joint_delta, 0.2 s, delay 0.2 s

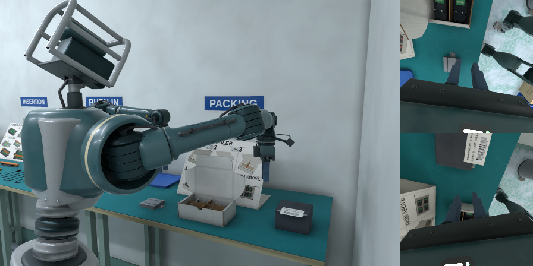R joints 103 25 -112 54 -71 85 -106, 612 -230 190, 0 0 -100, -75 -66 0, 24. L joints 104 38 -98 112 -80 86 -5, 411 123 196, 1 -2 -100, -98 -22 0, 24. Torso joints 434. Base. Camera -277 -780 493, 70 70 -14, 71 -71 -1

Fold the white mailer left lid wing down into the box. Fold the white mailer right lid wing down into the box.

R501500500502500500501500 L500501500501500500499500 B497459550
